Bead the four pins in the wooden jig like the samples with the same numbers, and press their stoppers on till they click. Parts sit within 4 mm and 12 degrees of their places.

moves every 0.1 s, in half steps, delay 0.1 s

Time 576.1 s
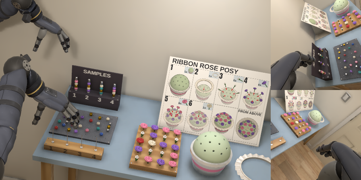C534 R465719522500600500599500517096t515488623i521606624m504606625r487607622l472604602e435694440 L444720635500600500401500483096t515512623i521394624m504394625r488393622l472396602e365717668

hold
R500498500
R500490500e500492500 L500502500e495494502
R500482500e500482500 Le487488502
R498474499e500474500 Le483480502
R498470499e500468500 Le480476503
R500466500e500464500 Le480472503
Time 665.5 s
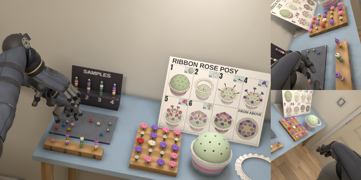C534 R465701522500600500599500517096t515488623i521606624m504606625r487607622l472604602e435676440 L472769587500600500408499461008t517470606i518436608m506457574r490460566l479461560e390738629

L578534558
L580534557501496498500
L580534557501494498500
L579534556501494498500
L572532552501494498500
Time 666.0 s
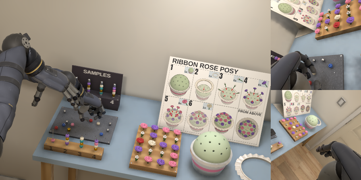C534 R465701522500600500599500517096t515488623i521606624m504606625r487607622l472604602e435676440 L493778603499600500410499457008t517470606i518436608m506457574r490460566l479461560e398733624

L562528545499494497500
L547520535499494497500
L532514524501496498500
L517508514
L509504505
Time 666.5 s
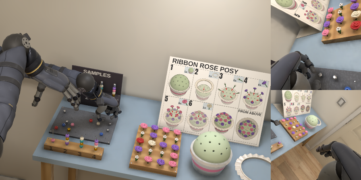C534 R465701522500600500599500517096t515488623i521606624m504606625r487607622l472604602e435676440 L507783612499600500412499453008t517470606i518436608m506457574r490460566l479461560e406728617

hold
L500500500
hold
hold
L503518499
L506532497t500499500i500501499
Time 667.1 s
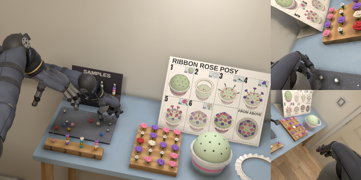C534 R465701522500600500599500517096t515488623i521606624m504606625r487607622l472604602e435676440 L507784613500600500412500453008t517470606i518436608m506457574r490460566l479461560e407728616

L506532497t500497499i500503498m500500499r500500499l500500499
L503520499t500497500i500504500m500499500r500501500l501500500
L500512500t500496500i500505500r500500501
L500506500i500504501m500500501r500500501l500500501
L500502500i501505500
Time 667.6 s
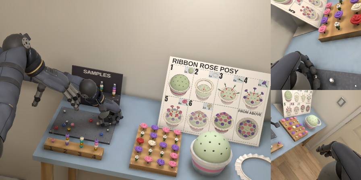C534 R465701522500600500599500517096t515488623i521606624m504606625r487607622l472604602e435676440 L508791612500600500412500453002t517466606i518441608m506456574r490460566l479461560e408728613

Lt500498500i501505500
Lt500503500i501505500
Lt500501499i500501499r500500499
L498496499t501499499i500501499m500500497r500500497l501500498
L498478499t501496499i500501499l501500497
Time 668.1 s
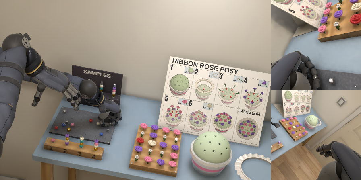C534 R465701522500600500599500517096t515488623i521606624m504606625r487607622l472604602e435676440 L508791612500600500412500453002t517467606i519444608m506457574r490460566l478461560e408728613

L498456492501500498500m500500497r500500497e494496524
L490444463503500495500i500502499m500500497r500500497l500500498e490502522
L481442435503500495500m500500497r500499498l500499498
L475448411502500496500t500498499r500499498
L473454403502500496500
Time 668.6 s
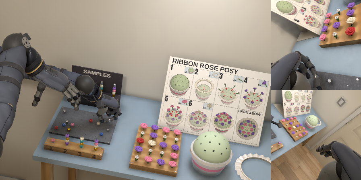C534 R465701522500600500599500517096t515488623i521606624m504606625r487607622l472604602e435676440 L506778603503600502412504453000t518465606i519444608m507457569r490460562l479460556e405729616

L474458397502500496500
L473460399502500496500
L474472404502500496500
L477484412502500496500e508504461
L483496431502500496500e505504469
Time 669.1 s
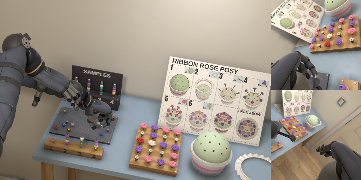C534 R465701522500600500599500517096t515488623i521606624m504606625r487607622l472604602e435676440 L499769577508600503412508453000t518465606i519444608m507457569r490459561l479460556e406732607

L488504455502500496500
L492508477
L498504492
hold
hold
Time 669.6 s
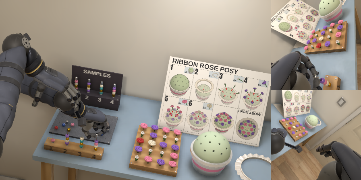C534 R465701522500600500599500517096t515488623i521606624m504606625r487607622l472604602e435676440 L497769568509599505413511453000t518465606i519444608m507457569r490459561l479460556e406733604

hold
L500504500
L502508501
L500510500
L499508502
L500508500
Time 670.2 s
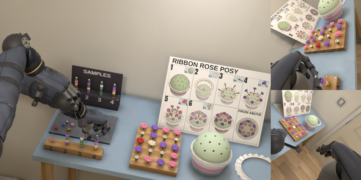C534 R465701522500600500599500517096t515488623i521606624m504606625r487607622l472604602e435676440 L497771568509599505412510453000t518465606i519444608m507457569r490459561l479460556e406734604

L500506500
L498506499t500499500i500501500
Lt500501500i500499500
L500502500t500503500i500498500
Lt500504501i500496500
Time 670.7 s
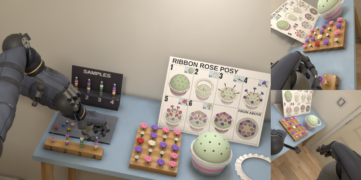C534 R465701522500600500599500517096t515488623i521606624m504606625r487607622l472604602e435676440 L497773568509599505412510453001t518466606i518443608m507457569r490459561l479460556e406734603

Lt500503500
Lt500501500i499496500m500500502r500500502l500500501
Lt500499500m500500504l500500502
L500496500t499501500i499496499m500500504
L499480502499504502500t500501500r500500502l500500502
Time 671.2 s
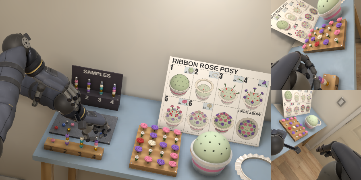C534 R465701522500600500599500517096t515488623i521606624m504606625r487607622l472604602e435676440 L497773568509599505412510453006t518469606i518438608m507457571r490459563l479460557e406734603

L501466507501508503500i500498500m500500502r500500502
L510468533500510504500t500501500
L517484561497512505500r500500502l500501501
L521508579497514505500
L521532582497514505500e489492549
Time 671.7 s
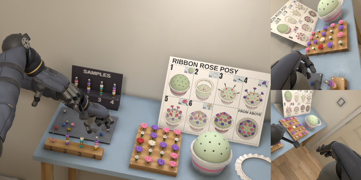C534 R465701522500600500599500517096t515488623i521606624m504606625r487607622l472604602e435676440 L499767577506600503409507460009t518470606i518436608m507457574r490459565l478460559e406731612

L521548579497514505500l501500501e490492540
L520552577498512504500
L517550569498512504500
L516544559498512504500
L513532543498512504500
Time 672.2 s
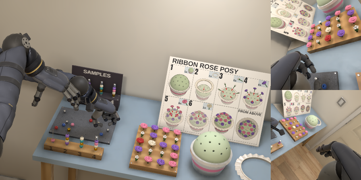C534 R465701522500600500599500517096t515488623i521606624m504606625r487607622l472604602e435676440 L504780597502600501404502472009t518470606i518436608m507457574r490459566l479461560e404730619

L509522530499510502500
L505510516
L501504507
hold
hold
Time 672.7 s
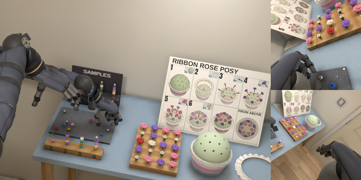C534 R465701522500600500599500517096t515488623i521606624m504606625r487607622l472604602e435676440 L506784603500600500403500477009t518470606i518436608m507457574r490459566l479461560e404729619

L500500500
hold
L500502500
L504516497
L506530494t500498500
L505530496t500497499i500503499m500500499r500500499l500500499
L503522499t500497500i500504500m500499500r500501500l500501500
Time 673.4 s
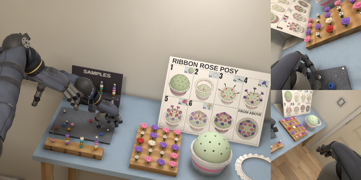C534 R465701522500600500599500517096t515488623i521606624m504606625r487607622l472604602e435676440 L507789602500600500403500477008t518469606i518436608m507457574r490459566l479461560e405729616

L500512500t500496500i501505500l500501500
L498506499500500500500i501505500m500500501l500500501
Li501505500l500499500
Lt500498500i500505500
Lt500498500i500503500
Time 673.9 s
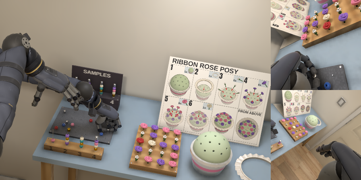C534 R465701522500600500599500517096t515488623i521606624m504606625r487607622l472604602e435676440 L507791602500600500403500477001t518465606i519442608m507457574r490460566l479461560e405730616

Lt500500499i500501499m500500499r500500499l500500499
L500496500i500501498m500500497r500500498l500500498
L500478500t500498498i500503498r500500497l500500497
L496458495501498498500m500500497r500500497
L481442476500496496500m500500497l500500498
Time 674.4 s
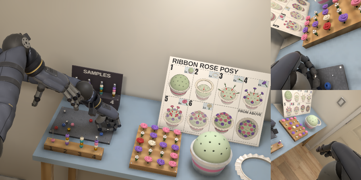C534 R465701522500600500599500517096t515488623i521606624m504606625r487607622l472604602e435676440 L507787602500600500403500477000t517465606i519444607m507457572r491460564l479461557e405729617

L465438456501496494500i500502500r500499498l500499498
L454440439503496495500e481512519
L449444431502494496500m500500499
L443450424502496496500
L442458423502496496500
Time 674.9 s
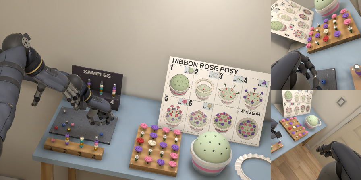C534 R465701522500600500599500517096t515488623i521606624m504606625r487607622l472604602e435676440 L496772588506600502404506472000t517465605i519444608m507457569r491459561l478460555e400733621

L444474427500496496500
L449490434499496497500
L463506450501496498500
L478514470501496498500
L490514485
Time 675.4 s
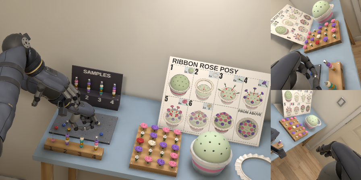C534 R465701522500600500599500517096t515488623i521606624m504606625r487607622l472604602e435676440 L484768572510599503405510469000t517465605i519444608m507457568r491459561l478460555e397739616

L497508494500500500500
L500504500
hold
Lt501499500i501503498r499499499
hold
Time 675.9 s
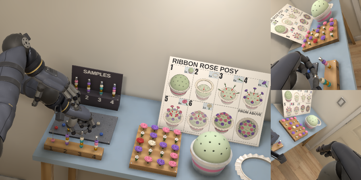C534 R465701522500600500599500517096t515488623i521606624m504606625r487607622l472604602e435676440 L483770571510599503406510469000t517465605i519444608m507457568r491459561l478460555e397739616

hold
L500502500
L499506497
L499508497
L500508500
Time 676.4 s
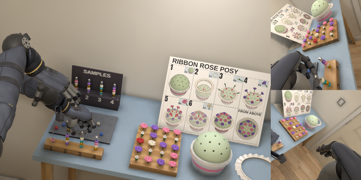C534 R465701522500600500599500517096t515488623i521606624m504606625r487607622l472604602e435676440 L483771570510599503406510469000t518465606i519445607m507457568r490458561l478460555e396739616

L500508500
L500508500i500501500
L500506500t500499500
L500504500t500501500i500499500
Lt500503500i500498499
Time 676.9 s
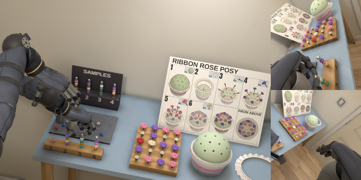C534 R465701522500600500599500517096t515488623i521606624m504606625r487607622l472604602e435676440 L484772570510599503406510469000t518466606i519444608m507457568r490458560l478460555e396740615

Lt500504500i500496500
Li500497500
Lt499500500i499496500m500500502r500500502l500500501
Lt500498500m500500504r500501503l501501503
Lt500498500m500500504r500502503
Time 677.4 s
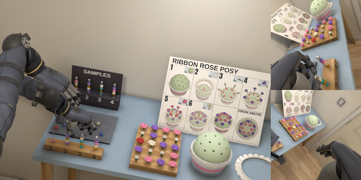C534 R465701522500600500599500517096t515488623i521606624m504606625r487607622l472604602e435676440 L484773570510599503406510469006t518469606i519439608m507457569r490459561l478460556e396740615

Lm500500503r500501503l501501503
L499496502t500502500i500497500m499500502
L499480502r500500502e508490507
L496464507499498502500l500500501e512486511
L486466534498496504500e496490528
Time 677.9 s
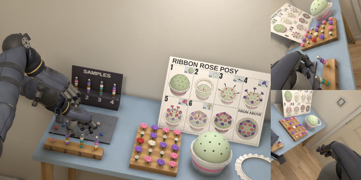C534 R465701522500600500599500517096t515488623i521606624m504606625r487607622l472604602e435676440 L483770571510599503406510468008t518469606i518436607m506457574r490460565l479461559e397738617

L474482561498496504500e476498548
L467502582500496504500e459502562
L463518589500496504500e451502565
L462526591498494504500
L463532589498494504500
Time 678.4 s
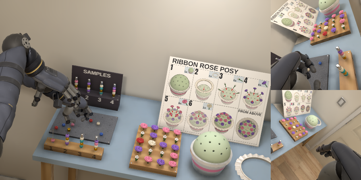C534 R465701522500600500599500517096t515488623i521606624m504606625r487607622l472604602e435676440 L476769589506600502407507465008t518470606i518435607m506457574r490460566l479461560e386738632

L464534587498496504500
L464534587498496504500
L464534587498496504500
L465534586500496504500e448482549
L469530579500496504500e454480543
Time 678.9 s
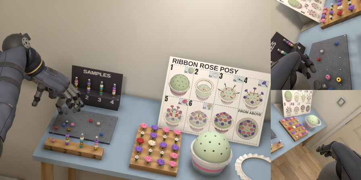C534 R465701522500600500599500517096t515488623i521606624m504606625r487607622l472604602e435676440 L466778612503600501408503461008t518470606i518435607m506457574r490460566l479461560e371736646

L472526569498494504500e460482533
L479520552498496504500
L485514535
L492508519500498500500
L496504507
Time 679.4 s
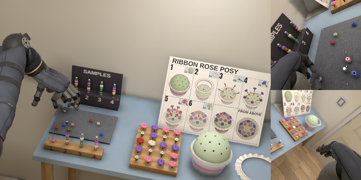C534 R465701522500600500599500517096t515488623i521606624m504606625r487607622l472604602e435676440 L460783627500600500409500458008t518470606i518435607m506457574r490460566l479461560e363733651

hold
hold
hold
L504518497
L507534495t500498500i500503500
L506534497t500498499i500502499r500500499l500500499
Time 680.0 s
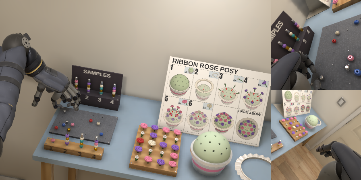C534 R465701522500600500599500517096t515488623i521606624m504606625r487607622l472604602e435676440 L460786627500600500410500457008t518470606i518435607m506457574r490460566l479461560e364735650

L503520499t500497500i500503500r500499500l501500500
L500510500t500496500i500504500
L500506500i500504501r500500501
L500504500i500505500
Lt500498500i501505500
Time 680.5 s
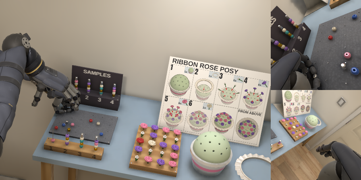C534 R465701522500600500599500517096t515488623i521606624m504606625r487607622l472604602e435676440 L461791627501600500410500457001t518465606i518440608m506457574r490460566l479461560e364736649

Li501505500
Lt500502500i500501500
Lt500500499i500501499m500500499r500500498l500500498
Lm500500497r500500497
L500496500t500497499i500502499l500500497
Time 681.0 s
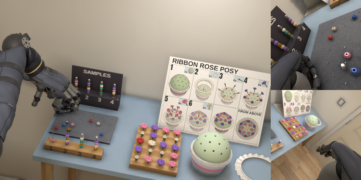C534 R465701522500600500599500517096t515488623i521606624m504606625r487607622l472604602e435676440 L461791627501600500410500457001t518466606i519443608m506457573r490460565l479461559e364736649

L498478499m500500497r500500497
L501456494501500498500m500500498l500500498
L506446464502500496500m500499498r500499498l500499498
L511446433
L515452410502500496500i500502499r500499499e547514468
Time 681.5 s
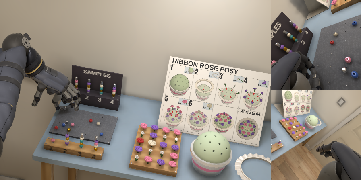C534 R465701522500600500599500517096t515488623i521606624m504606625r487607622l472604602e435676440 L461782622502600501410502457000t517465606i519443608m506456569r490460562l479460555e367736648

L517458402
L516462399502500496500
L517462398502500496500
L515464397502500496500
L517466398502500496500
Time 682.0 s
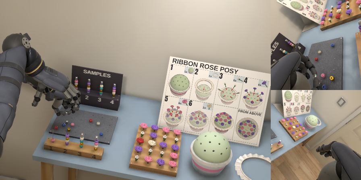C534 R465701522500600500599500517096t515488623i521606624m504606625r487607622l472604602e435676440 L466771596505600502410506457000t517465606i519443608m506456569r490459561l479460555e381741634

L516478404502500496500e550506436
L513492414503500495500e541504441
L509506437
L505514462501502498500
L501512485
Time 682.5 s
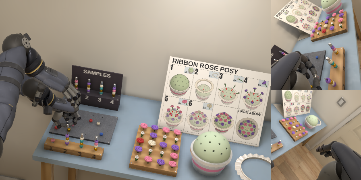C534 R465701522500600500599500517096t515488623i521606624m504606625r487607622l472604602e435676440 L470768573509600504410510458000t517465606i519443608m506456569r490459561l479460555e390743620

L500508496
L500504500
hold
hold
hold
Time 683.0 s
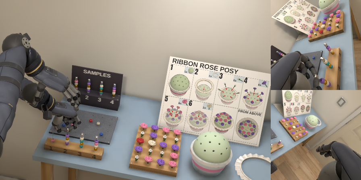C534 R465701522500600500599500517096t515488623i521606624m504606625r487607622l472604602e435676440 L470769573509599504410510458000t517465606i519443608m506456569r490459561l479460555e390743619

L499504502
L499510502
L500510500
L498508499
L498506499
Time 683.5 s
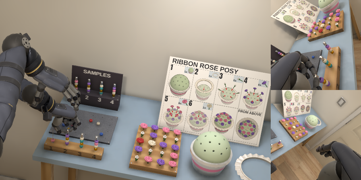C534 R465701522500600500599500517096t515488623i521606624m504606625r487607622l472604602e435676440 L470771573509599504410510458000t517465606i519443608m506456569r490459561l479460555e389744619

L500506500t501498499
L500506500t500499500i500501500
L500506500t500501500i500499500
Lt500503500i500498500
Lt500504501i500497499
